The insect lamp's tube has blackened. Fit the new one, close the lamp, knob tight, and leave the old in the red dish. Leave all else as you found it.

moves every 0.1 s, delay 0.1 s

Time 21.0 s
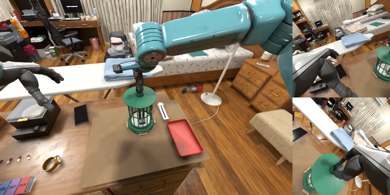C542 R493572346501600500457501590014t516527624i515567625m506544566e578514314 L431558321537592513534500406096t515525616i521382616m504381618e386496230 E483542

R500500500500452500500
R500500500500454500500m500501498
R500499500500454500500e504533507
R499499500500452500500e491543513
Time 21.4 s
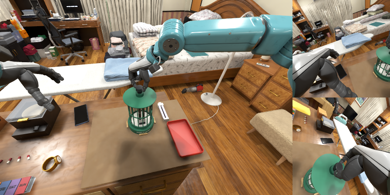C542 R493571346500600500409500542014t515527624i515567625m506544564e584524315 L431558321537592513534500406096t515525616i521382616m504381618e386496230 E483542

R500500500500450500500e482541513
R500500500500447500500
R500500500500444500500
R500499499500458500500
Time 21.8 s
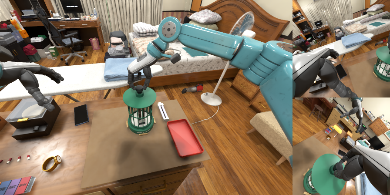C542 R493571346500600500404500471014t516527624i515567625m506545563e572536320 L431558321537592513535500406096t515525616i521382616m504381618e386496230 E483542

R500499499500480500500
hold
hold
R500500500501502500500t501513497i502487497
